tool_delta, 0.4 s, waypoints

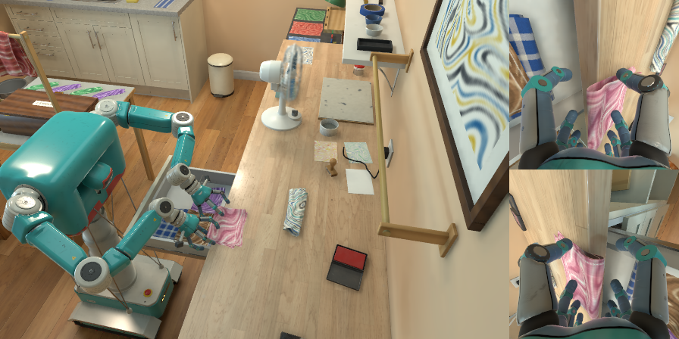R -173 1096 797, 71 71 -6, -38 45 81, 79, tips 0 -47 123, 47 0 123, 0 46 123, -47 0 123. L -146 1095 923, 67 71 -22, 68 -46 58, 80, tips 0 47 123, 47 0 123, 0 -46 123, -47 0 123. Base. Camera 2011, 0 69 73, 100 1 0

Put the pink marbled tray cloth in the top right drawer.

R491491513500500500499t500501500i499500500m500499500r501500500 L493508512500500500498t500500499i498500500m500500500r501500500 B500500500
